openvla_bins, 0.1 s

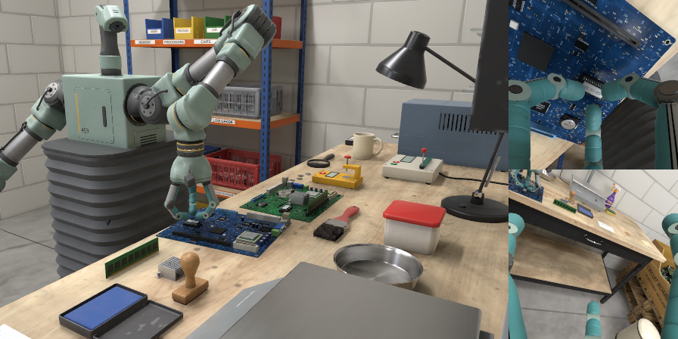R -755 -109 1086, 74 25 -62, -67 19 -72, 142, tips 0 -82 147, 71 41 147, -71 41 147. L -142 111 987, -1 97 25, -81 14 -57, 20, tips 0 18 133, 16 -9 133, -16 -9 133. Camera 383, 1 -97 -25

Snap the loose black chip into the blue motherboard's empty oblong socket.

128 128 128 128 128 128 255 128 128 128 128 128 128 128 128 128 128 128 128 128 128 128 20 128 127 128 126 129 128 129 129 128
